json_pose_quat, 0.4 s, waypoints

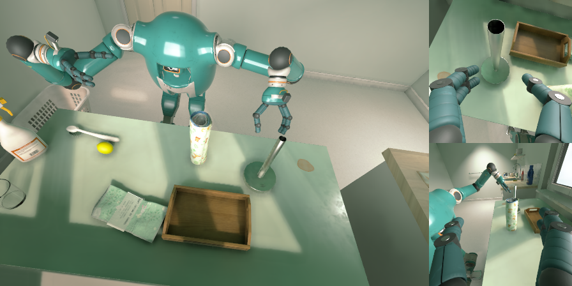R 438 -175 1107, -1 99 -13, 100 1 -2, 126, tips 0 -75 146, 12 74 147, -12 74 147. L 507 435 1003, 59 8 -80, 19 -98 4, 74, tips 0 47 145, 12 -45 147, -12 -45 147. Camera 990 231 1511, -60 2 -80, -10 99 10
{"right": {"position": [0.438, -0.175, 1.107], "rotation": [0.471, -0.534, -0.530, -0.460], "gripper": 0.126, "thumb": [0.000, -0.075, 0.146], "index": [0.012, 0.074, 0.147], "middle": [-0.012, 0.074, 0.147]}, "left": {"position": [0.507, 0.435, 1.003], "rotation": [0.012, -0.945, -0.099, -0.312], "gripper": 0.074, "thumb": [0.000, 0.047, 0.145], "index": [0.012, -0.045, 0.147], "middle": [-0.012, -0.045, 0.147]}}

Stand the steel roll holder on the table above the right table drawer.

{"right": {"position": [0.438, -0.174, 1.107]}, "left": {"position": [0.522, 0.447, 0.996], "rotation": [0.045, -0.952, -0.156, -0.258], "gripper": 0.075}}
